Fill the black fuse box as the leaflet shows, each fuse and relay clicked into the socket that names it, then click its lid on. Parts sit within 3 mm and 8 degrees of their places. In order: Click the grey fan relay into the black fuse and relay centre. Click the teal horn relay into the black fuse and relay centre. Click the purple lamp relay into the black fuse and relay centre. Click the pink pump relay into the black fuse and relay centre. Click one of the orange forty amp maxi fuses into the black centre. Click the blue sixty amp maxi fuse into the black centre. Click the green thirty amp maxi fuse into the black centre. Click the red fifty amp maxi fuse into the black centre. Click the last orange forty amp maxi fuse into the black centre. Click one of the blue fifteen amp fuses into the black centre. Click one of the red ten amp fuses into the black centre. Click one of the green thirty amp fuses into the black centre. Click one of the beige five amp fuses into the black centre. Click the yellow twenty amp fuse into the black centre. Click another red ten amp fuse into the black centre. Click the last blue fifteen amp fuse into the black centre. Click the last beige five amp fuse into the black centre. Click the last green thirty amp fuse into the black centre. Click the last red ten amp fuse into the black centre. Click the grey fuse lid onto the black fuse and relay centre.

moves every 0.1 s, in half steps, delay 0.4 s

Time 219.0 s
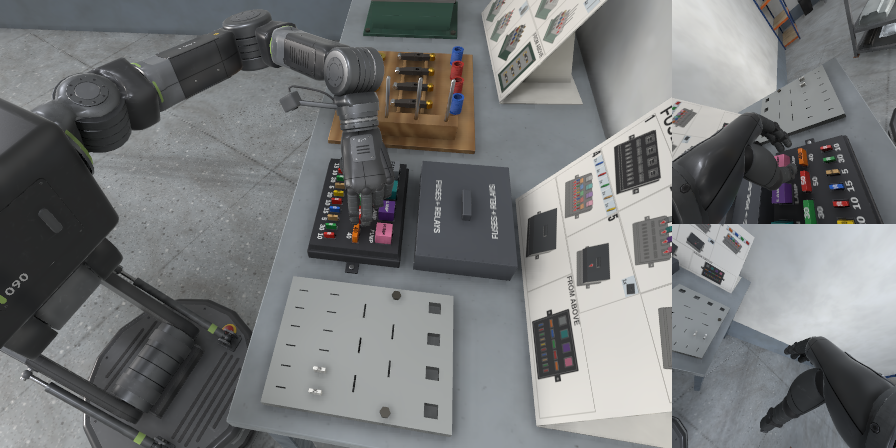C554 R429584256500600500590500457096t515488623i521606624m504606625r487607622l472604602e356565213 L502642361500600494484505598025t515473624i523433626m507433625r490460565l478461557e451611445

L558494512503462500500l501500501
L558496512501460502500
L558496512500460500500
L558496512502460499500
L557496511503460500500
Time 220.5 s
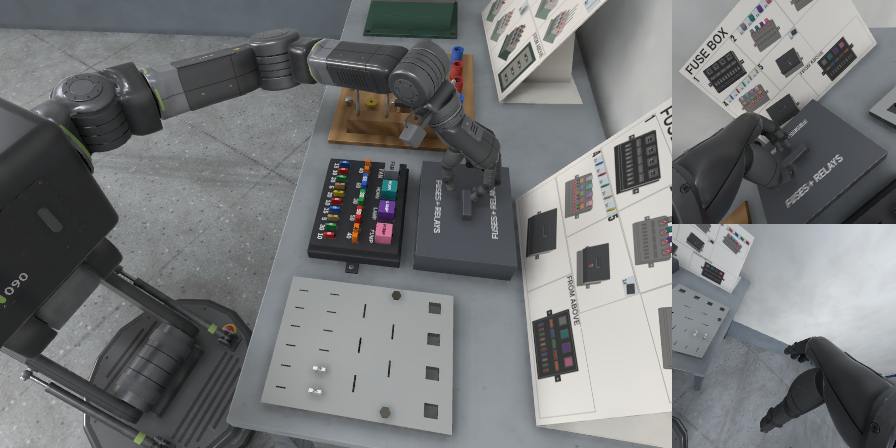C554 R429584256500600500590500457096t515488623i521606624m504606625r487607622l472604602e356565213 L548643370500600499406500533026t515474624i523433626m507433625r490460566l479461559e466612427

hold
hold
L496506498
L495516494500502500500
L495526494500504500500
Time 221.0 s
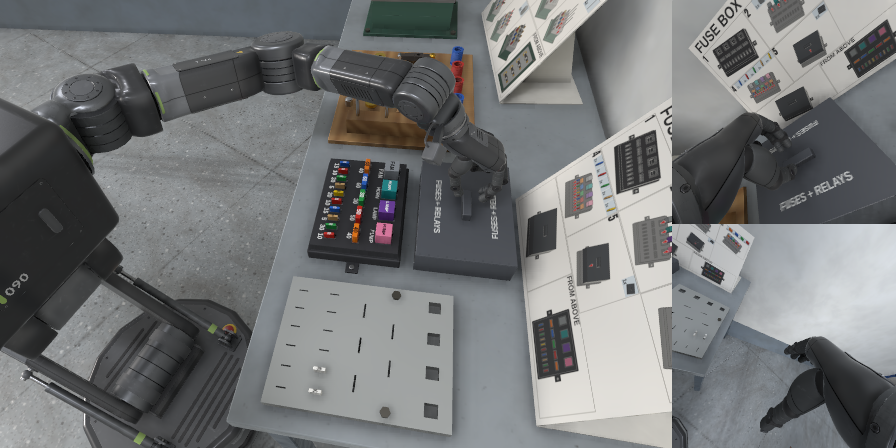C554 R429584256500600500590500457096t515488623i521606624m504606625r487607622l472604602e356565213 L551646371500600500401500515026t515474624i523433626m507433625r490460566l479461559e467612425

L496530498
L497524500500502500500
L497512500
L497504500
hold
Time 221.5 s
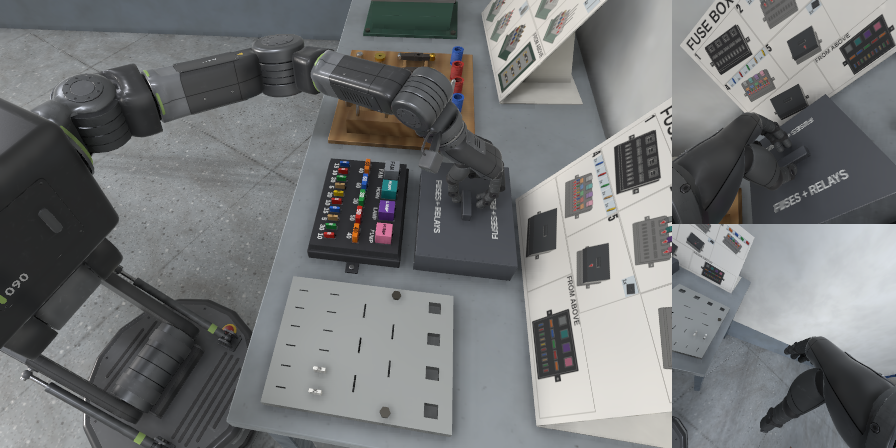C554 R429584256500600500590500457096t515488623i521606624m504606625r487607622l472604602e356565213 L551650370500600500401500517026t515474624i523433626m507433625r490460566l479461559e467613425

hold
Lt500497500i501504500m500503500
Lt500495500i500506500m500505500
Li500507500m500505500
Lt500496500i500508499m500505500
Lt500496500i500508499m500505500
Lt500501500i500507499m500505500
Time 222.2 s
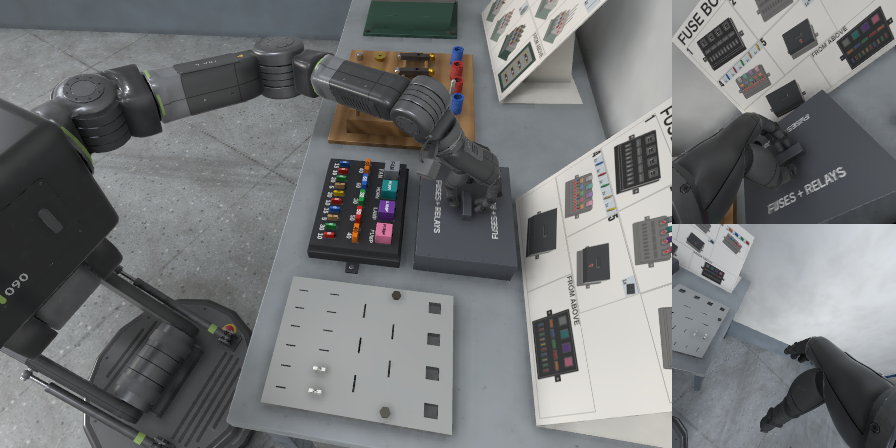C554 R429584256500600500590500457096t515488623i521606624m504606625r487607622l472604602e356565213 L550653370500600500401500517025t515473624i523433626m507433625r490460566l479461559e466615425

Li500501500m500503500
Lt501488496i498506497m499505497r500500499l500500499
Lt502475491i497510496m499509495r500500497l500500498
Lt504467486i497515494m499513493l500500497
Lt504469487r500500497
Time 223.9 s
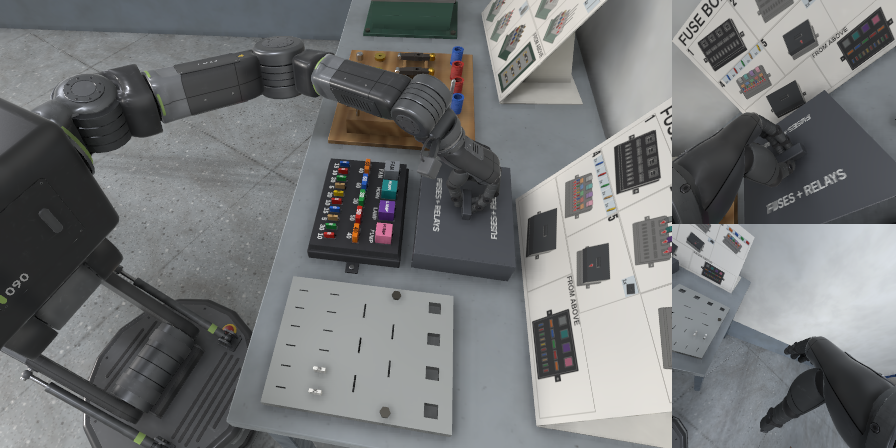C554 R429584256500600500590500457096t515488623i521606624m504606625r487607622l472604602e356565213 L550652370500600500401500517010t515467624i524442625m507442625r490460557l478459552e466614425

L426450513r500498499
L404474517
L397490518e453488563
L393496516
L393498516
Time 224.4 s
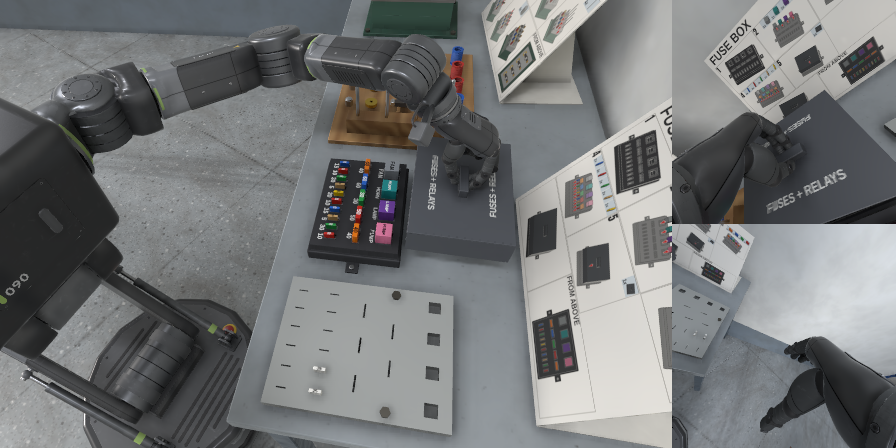C554 R429584256500600500590500457096t515488623i521606624m504606625r487607622l472604602e356565213 L545636371500600500401500517010t515467624i524442625m507442625r490459556l478458551e466610427

L396500516
L400500516
L416508513
L438522509
L464528506500502503500
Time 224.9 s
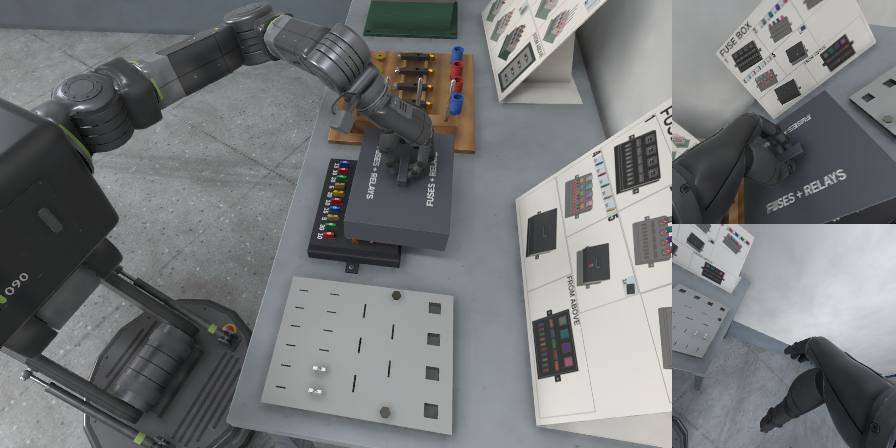C554 R429584256500600500590500457096t515488623i521606624m504606625r487607622l472604602e356565213 L518634376501600500401501517010t515467624i524442625m507442625r490457556l478458551e454607443

L483526501
L494516499
hold
hold
hold
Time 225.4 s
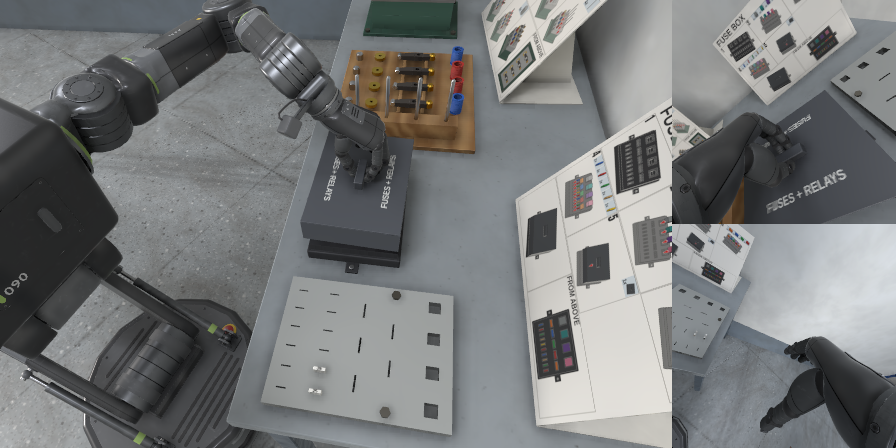C554 R429584256500600500590500457096t515488623i521606624m504606625r487607622l472604602e356565213 L502639379500600500402500518010t515467624i524442625m507442625r490457556l478458551e443605452

L499502498500496500500
L499506498500492497500
L499508498
L499506498
L499508498
L497508500
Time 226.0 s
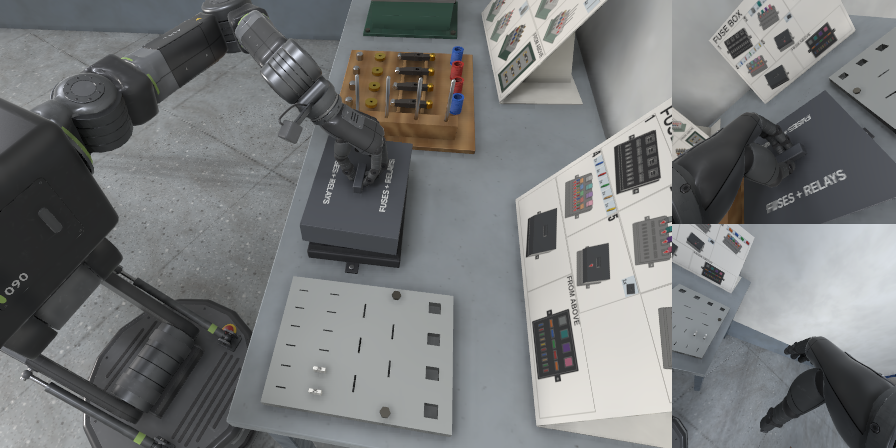C554 R429584256500600500590500457096t515488623i521606624m504606625r487607622l472604602e356565213 L502641379500600500401500517010t515467624i524442625m507442625r490457556l478458551e442606453

L497510500t505471488
L497510500
L499506498
hold
hold
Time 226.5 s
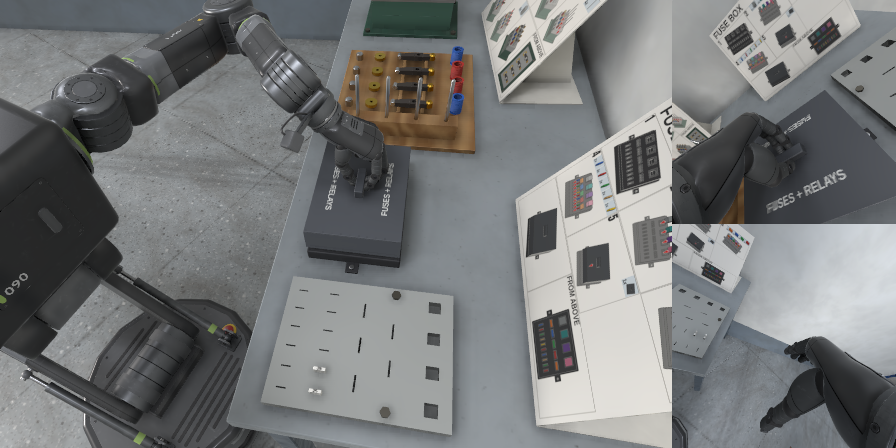C554 R429584256500600500590500457096t515488623i521606624m504606625r487607622l472604602e356565213 L502644378501600500401501514010t515467624i524442625m507442625r490457556l478458551e442606452

hold
L497504500
L498510501
L498514501
L497516500
L497520500
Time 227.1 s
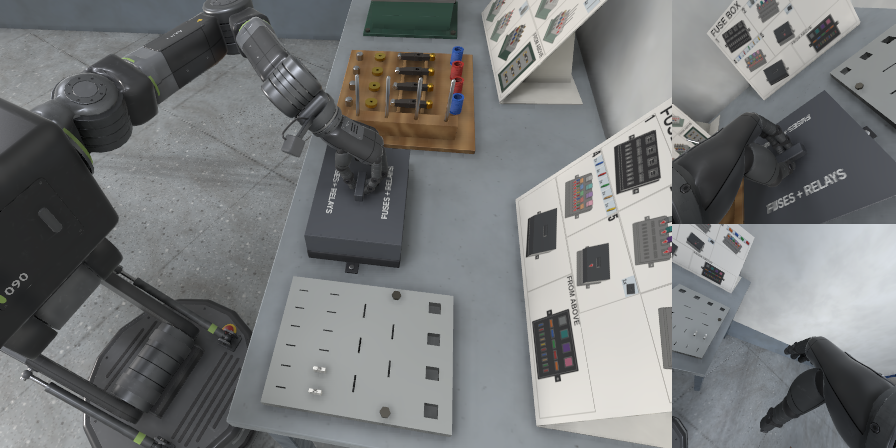C554 R429584256500600500590500457096t515488623i521606624m504606625r487607622l472604602e356565213 L502646378501600500401501514010t515467624i524442625m507442625r490457556l478458551e442606453

L498524501
L498528501t503471487
L498530501
hold
hold
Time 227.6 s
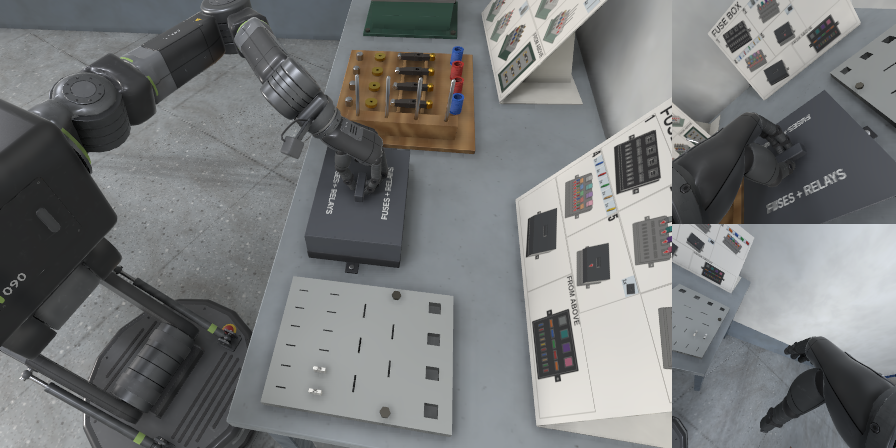C554 R428584256500600500590500457096t515488623i521606624m504606625r487607622l472604602e356565213 L502647378502600500401502514010t515467624i524442625m507442625r490457556l478458551e441606453

L497516500t503478492i498512496m499510495
L499502498t501492498i499504499m500504499
L499500498t500501500i500499500m500499500
L499496498t500501500i500498500
L496488498t500501500i500497500m500498500
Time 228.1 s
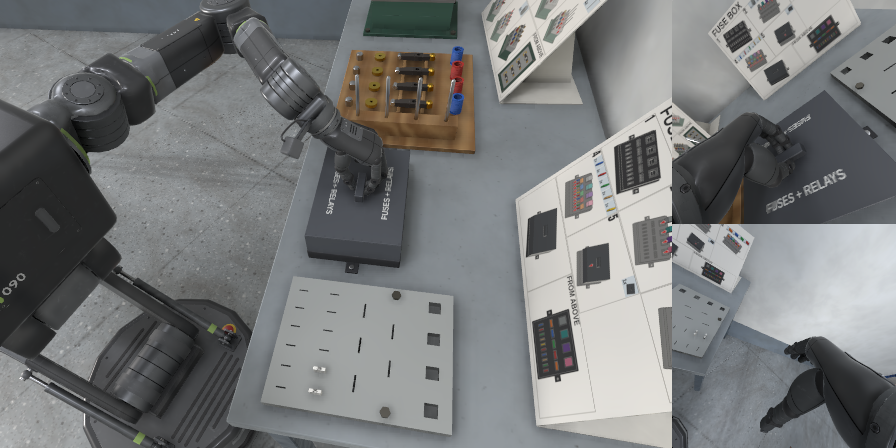C554 R428584256500600500590500457096t515488623i521606624m504606625r487607622l472604602e356565213 L502647379502600499401502514010t515467624i524442625m507441625r490457556l478458551e441606453

L497474500t500501500i500498500m500498500
L497454500t500505500i500494500m500494500r500501501l500501501
L494438499t500509500i500489500m500489500r500501502l500500503
L481426502t500507500m499491500r500502506l500501504
L465422505r500501504l501502506
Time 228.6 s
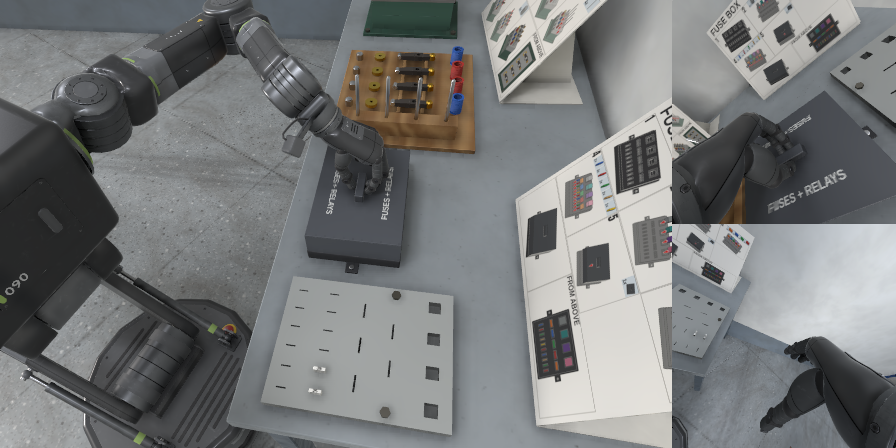C554 R429584256500600500590500457096t515488623i521606624m504606625r487607622l472604602e356565213 L502646378501600500401501514015t515470624i524439626m507439626r490457556l478458551e442606453

L443430509r500503504l501502503
L426444513r500502503l500501502
L426460513r500501503l500500502
L432468511r500500502
L449476507r500500502
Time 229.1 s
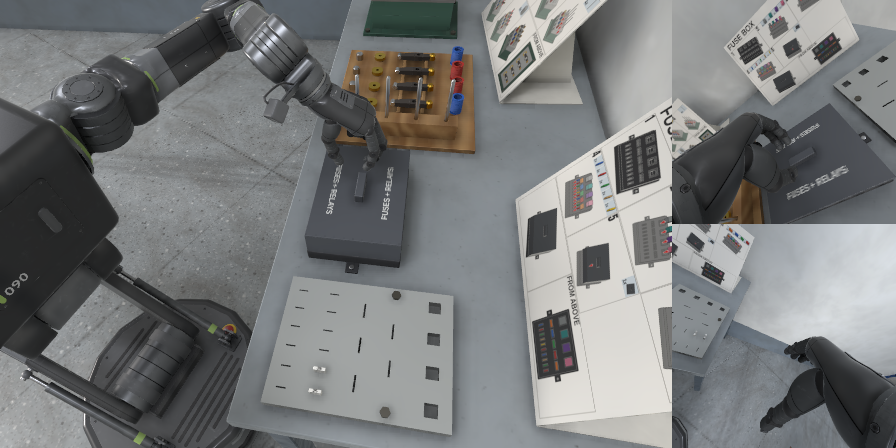C554 R429584256500600500590500457096t515488623i521606624m504606625r487607622l472604602e356565213 L498629379501600500401501514034t515477624i524428626m506429625r490459561l478460556e443605452

L465484505r500500502
L481492502r500499501l501501501
Lr500499501
hold
hold
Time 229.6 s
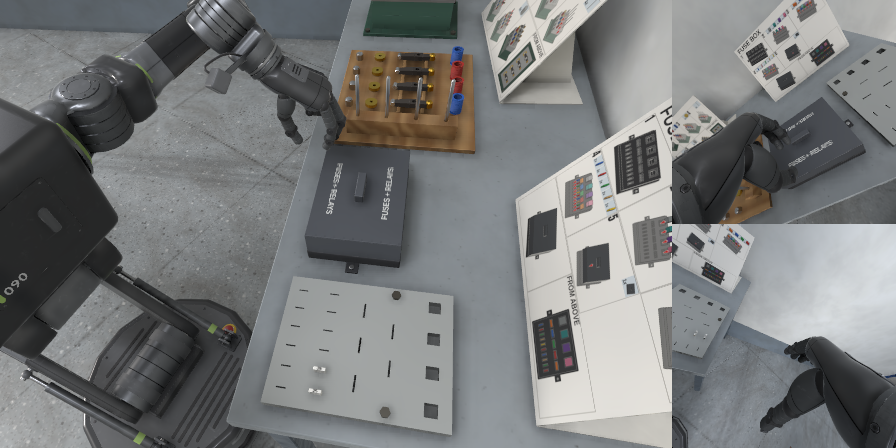C554 R429584256500600500590500457096t515488623i521606624m504606625r487607622l472604602e356565213 L482620382501600500401501514034t515478624i524428626m506429625r490461565l478460559e436602456

hold
hold
hold
hold
hold
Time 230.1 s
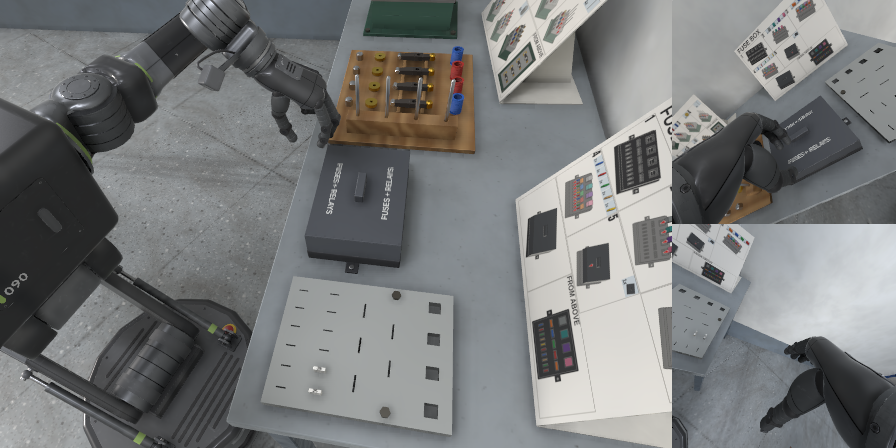C554 R429584256500600500590500457096t515488623i521606624m504606625r487607622l472604602e356565213 L480620382501600500401501514034t515478624i524428626m506429625r490460566l479461560e435602457

hold
hold
hold
hold
hold
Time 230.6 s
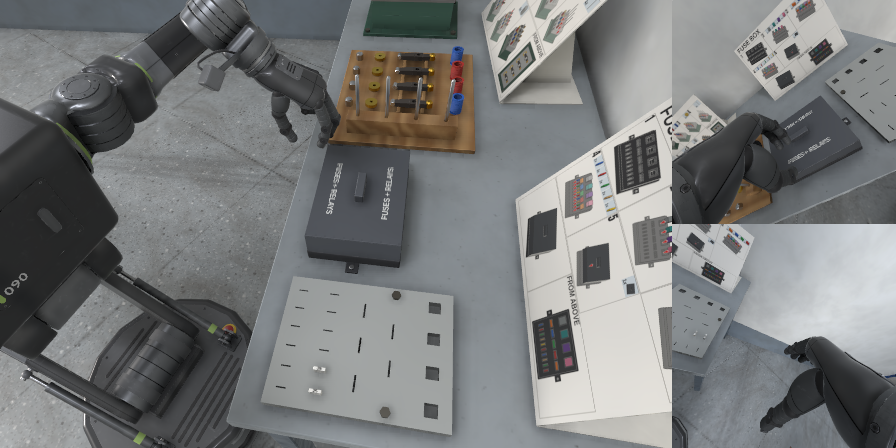C554 R429584256500600500590500457096t515488623i521606624m504606625r487607622l472604602e356565213 L480620382501600500401501514034t515478624i524428626m506429625r490460566l479461560e435602457

done
